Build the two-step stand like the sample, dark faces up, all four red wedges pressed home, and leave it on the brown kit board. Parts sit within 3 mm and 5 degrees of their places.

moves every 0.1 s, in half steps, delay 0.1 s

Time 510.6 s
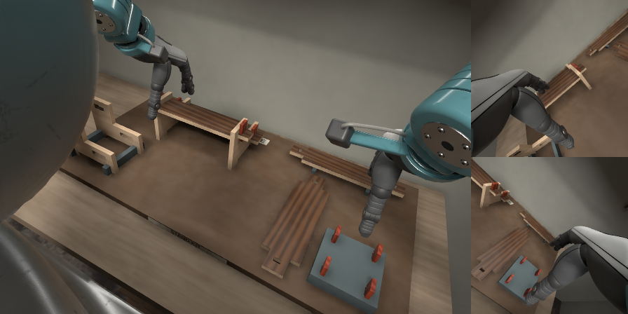C540 R554571321500600500545500589096t515488623i521606624m504606625e587551247 L475574381500600500454500411096t515512623i521394624m504394625e395548372

hold
B504503498
B512511494
B518518491
B518517492
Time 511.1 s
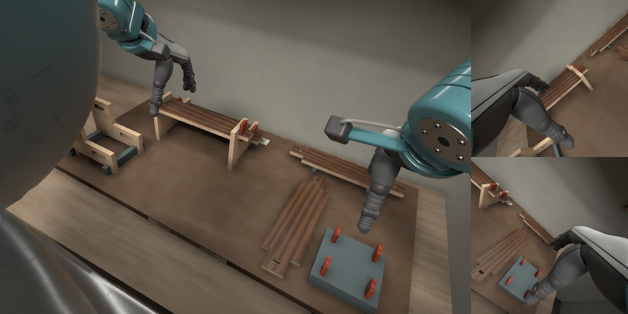C540 R554571325500600500547500588096t515488623i521606624m504606625e585551251 L476574387500600500453500412096t515512623i521394624m504394625e395548379

B510509496
hold
hold
hold
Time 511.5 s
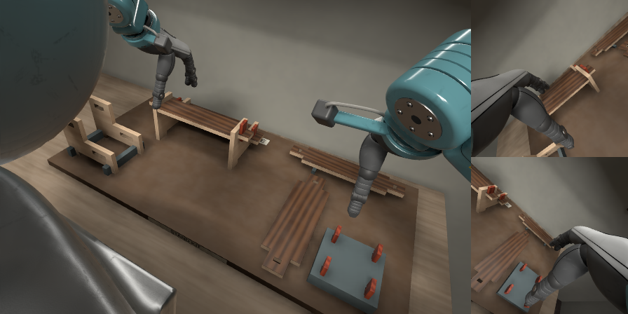C540 R553570328500600500548500588096t515488623i521606624m504606625e584551253 L476574390500600500452500412096t515512623i521394624m504394625e395548383

hold
hold
hold
hold
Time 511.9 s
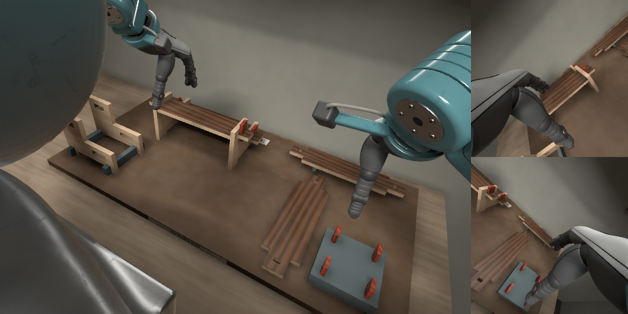C540 R553571328500600500547500588096t515488623i521606624m504606625e584551253 L476574390500600500452500412096t515512623i521394624m504394625e395548383

hold
hold
Li499500500m500505500
Li497500500m500529496
Li496500500m501553477
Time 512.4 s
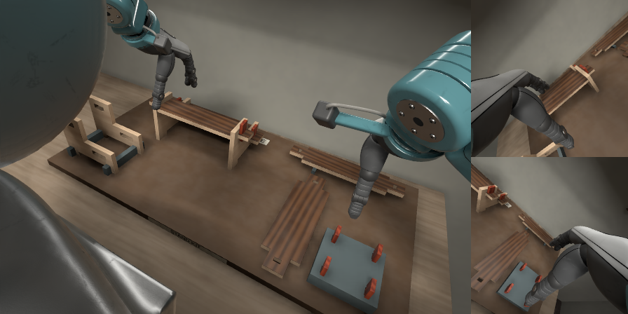C540 R553571328500600500547500588096t515488623i521606624m504606625e584551253 L476574390500600500452500412096t515512623i521394624m504397625e395548383

Li495500500m502552460
Lm501531455
Lm501511471
hold
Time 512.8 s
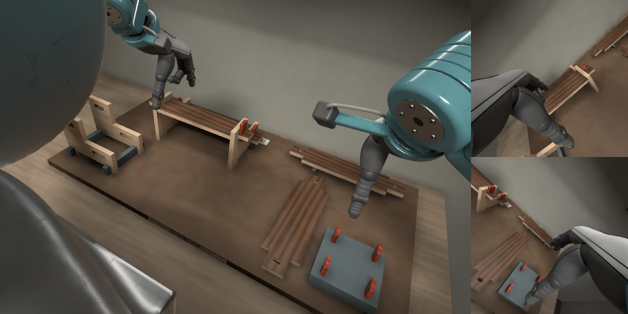C540 R553571328500600500547500588096t515488623i521606624m504606625e584551253 L476574390500600500452500412072t515512623i515395624m506455581e395548383

hold
hold
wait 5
R498500501
R492504502500498504500
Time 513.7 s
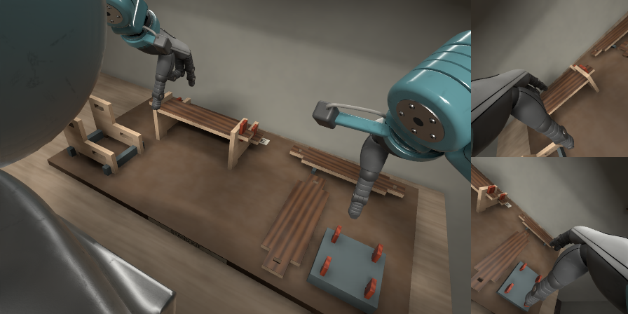C540 R553571328500600500548500588096t515488623i521606624m504606625e584551254 L476574390500600500452500412072t515512623i515395624m506456575e395548383

R484508503499498512500
R474514505499496518500
R461518507499494527500e498504501
R448518506498494534500e499500498
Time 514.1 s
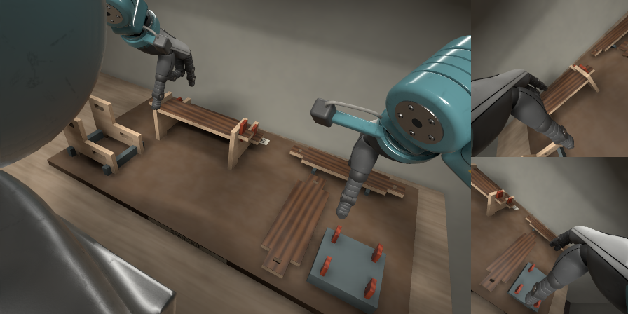C540 R547573329487599499544507589096t515488623i521606624m504606625e584552254 L476574390500600500452500412072t515512623i515395624m506456575e395548383

R439518506497496541500e500506500
R430516506496496550500e500512500
R421510505493498558500e502514499
R416500503491502566500e500512500
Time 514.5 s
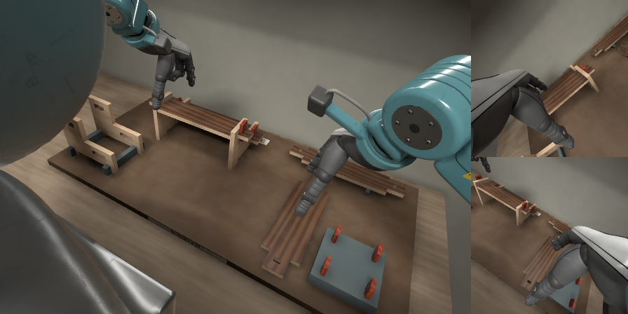C540 R530576330453588495536525590096t515488623i521606624m504606625e584554254 L476574390500600500452500412072t515512623i515395624m506456575e395548383

R412486505488506574500e500510500
R416472508486512581500e499512498
R423460515482518590500e500518496
R438446524477522594500e501522497
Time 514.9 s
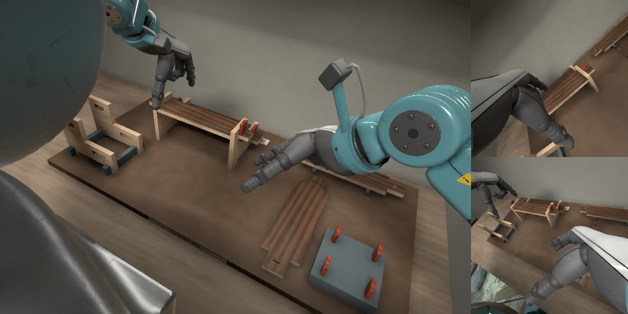C540 R510569332411545493520552583096t515488623i521606624m504606625e584556254 L476574390500600500452500412072t515512623i515395624m506456575e395548383

R459434534471530599500e499520498
R483426550466536604500e499520498
R512424565464542604500e499518498
R540430578461546603500e498520505
